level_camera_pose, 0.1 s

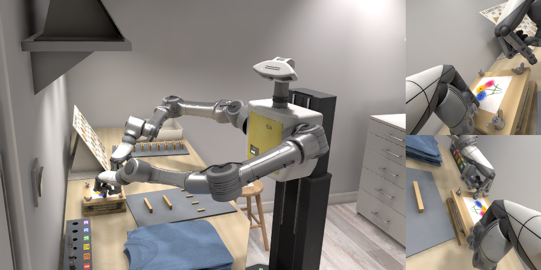R -323 693 1575, 0 100 0, -50 0 -87, 0, tips 22 48 87, 19 51 134, 7 47 80, -11 43 71. L -365 702 1421, -28 93 23, 86 35 -37, 0, tips 22 -47 87, 18 -54 135, 7 -47 81, -11 -44 71. Base. Camera 772, 1 30 95, 100 -2 0
R419673644500600500450500413000t500500500i500500500m500500500r500500500 L409675605472593523586535463000t500500500i500500500m500500500r500500500 B500500500

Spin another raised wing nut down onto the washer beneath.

R421674635500600500451500413000r501500500 L408681605474594522587533463000i498487502
